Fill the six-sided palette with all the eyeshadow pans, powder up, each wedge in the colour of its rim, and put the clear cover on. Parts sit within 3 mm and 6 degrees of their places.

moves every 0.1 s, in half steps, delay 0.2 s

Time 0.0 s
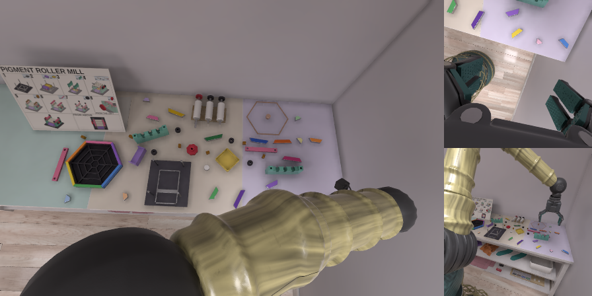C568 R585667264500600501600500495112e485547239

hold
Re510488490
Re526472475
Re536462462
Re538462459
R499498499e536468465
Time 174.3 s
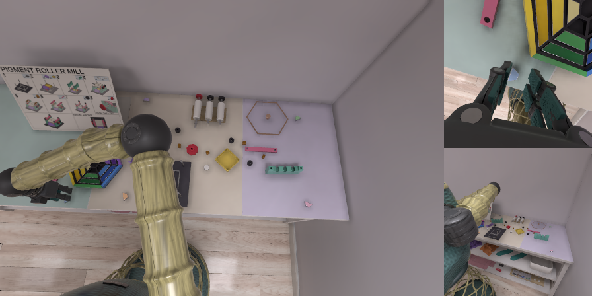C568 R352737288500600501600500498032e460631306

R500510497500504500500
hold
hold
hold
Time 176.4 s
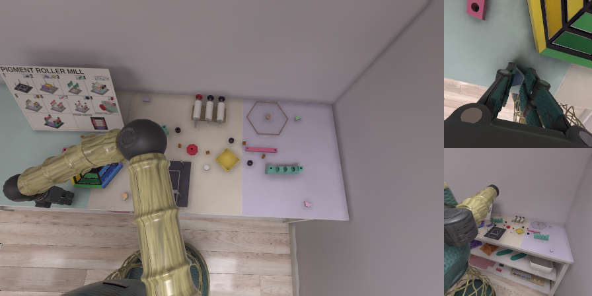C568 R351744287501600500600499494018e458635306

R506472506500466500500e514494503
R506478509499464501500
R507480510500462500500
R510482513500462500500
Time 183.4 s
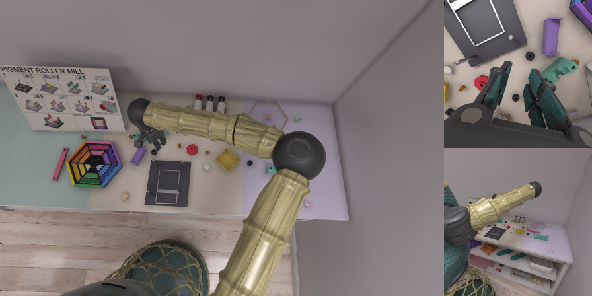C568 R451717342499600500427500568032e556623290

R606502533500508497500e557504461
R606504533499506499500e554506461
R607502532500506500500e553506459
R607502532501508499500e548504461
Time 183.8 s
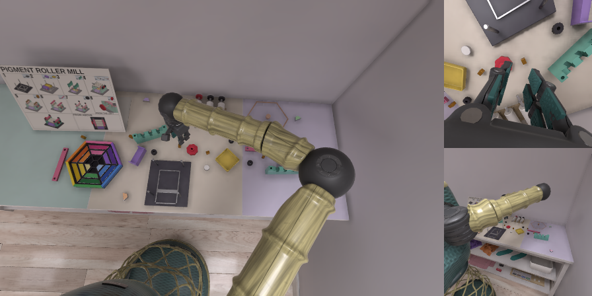C568 R474718349499600500431500572032e568624281

R606502530501508499500e541506465
R605504532500506500500e541510465
R605504532500506500500e537510466
R607504532501508499500e533506468
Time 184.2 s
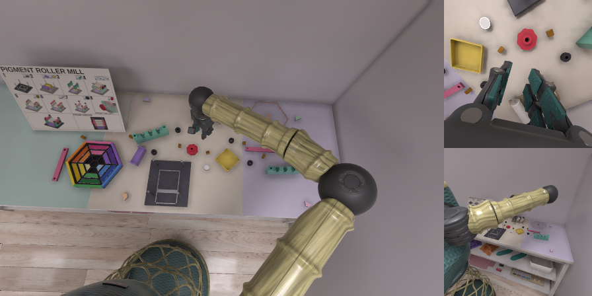C568 R498718356499600500435500576032e579625272

R607502532500508497500e528512472
R607502532500508497500
R607504532500506500500
R605504532500506500500e518512482
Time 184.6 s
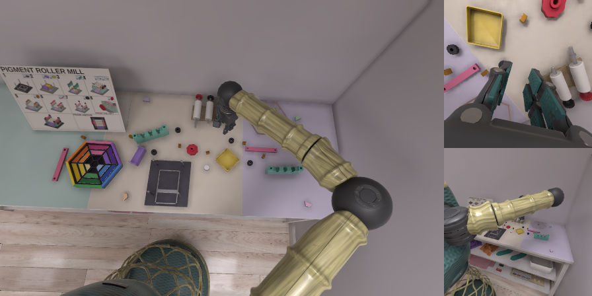C568 R521719363499600499439500579032e585627266

R605504532501508499500e516514485
R606506533501508499500e511512489
R606506533501506499500e509512492
R605506532501506499500e507516493
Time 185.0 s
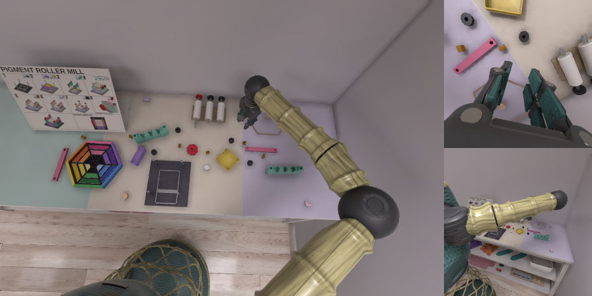C568 R544720369499600499443500582032e589630263

R603510530501508499500e501516501
R606510530500508497500e497520506
R606512533500506497500
R606514533501506499500
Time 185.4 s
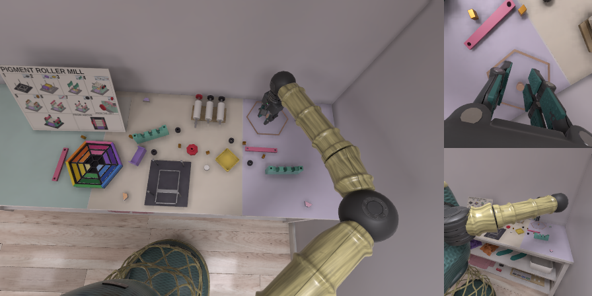C568 R567722376499600499448500585032e589634263

R600516530501506499500
R596518529501506499500e480534525
R589522527501506499500
R578526524500506497500
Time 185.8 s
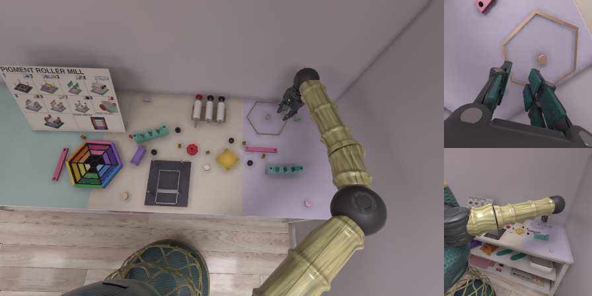C568 R590725383499600499451500587032e585640267

R564530521500506497500
R544534516
R524538510503504497500
R508538506
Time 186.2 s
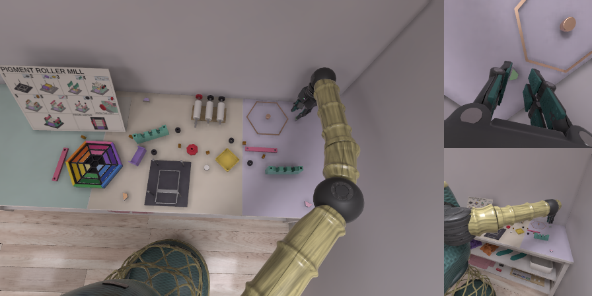C568 R606731387499600499455500589032e578647275

R500530503
R499520501
R497510500500502500500
hold
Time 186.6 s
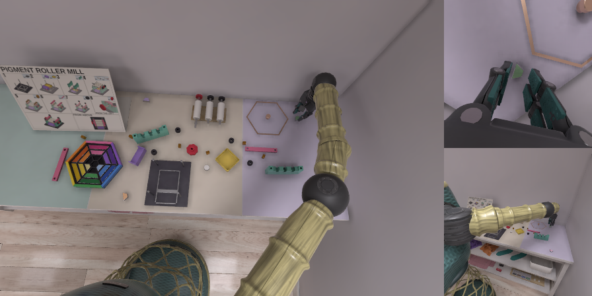C568 R609739388499600500457500590032e575652276

hold
hold
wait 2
R497496500
hold
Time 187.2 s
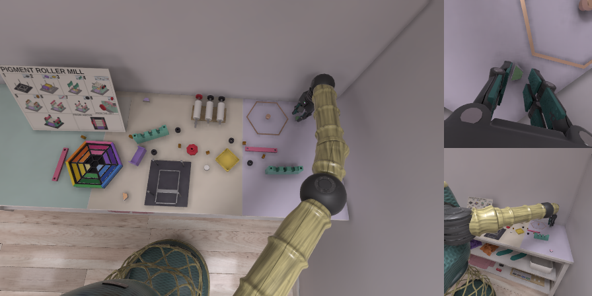C568 R608740388499600500457500590032e575652277

hold
hold
R499510499
R497520497500500497500
R497524497
